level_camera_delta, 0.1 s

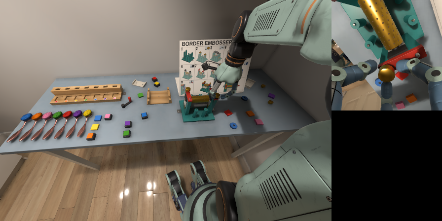R 235 358 362, -1 100 -2, 82 2 58, 32, tips 0 -24 147, 21 12 146, -21 12 147. Base. Camera 507, 0 80 60, 100 0 0

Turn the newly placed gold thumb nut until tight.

R500500500501441502501i500499500m500500500 B500500500
